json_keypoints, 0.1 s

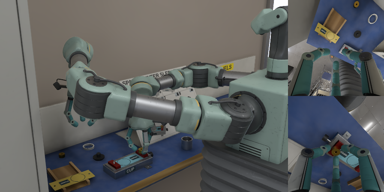R 452 155 59, 0 0 -100, -8 100 0, 33, tips 0 -25 147, 21 12 146, -21 12 146. L 513 372 220, 0 0 -100, 82 -57 0, 37, tips 0 26 146, 23 -13 146, -23 -13 147. Base. Camera -401 982 672, 67 -67 -32, -70 -71 -1
{"right": {"points": [453.0, 154.9, 179.3, 454.6, 129.1, 59.2, 450.4, 181.6, 59.4], "thumb": [0.0, -24.7, 146.8], "index": [20.9, 12.0, 146.0], "middle": [-21.0, 12.2, 146.2]}, "left": {"points": [513.1, 371.7, 340.0, 536.7, 355.7, 220.0, 489.9, 388.2, 220.0], "thumb": [0.0, 26.5, 146.5], "index": [22.6, -13.2, 146.5], "middle": [-23.4, -13.1, 146.8]}, "base": [0.0, 0.0, 0.000]}

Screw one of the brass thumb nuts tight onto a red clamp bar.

{"right": {"points": [453.8, 154.6, 180.9, 471.0, 134.8, 60.8, 435.3, 174.2, 61.0], "thumb": [0.0, -24.6, 146.8], "index": [21.2, 12.3, 146.1], "middle": [-21.2, 12.7, 145.8]}, "left": {"points": [513.0, 371.5, 340.2, 536.8, 355.4, 220.2, 489.6, 388.2, 220.2], "thumb": [0.0, 26.6, 146.4], "index": [22.9, -13.4, 146.6], "middle": [-23.4, -13.0, 146.9]}, "base": [0.0, -0.1, 0.000]}
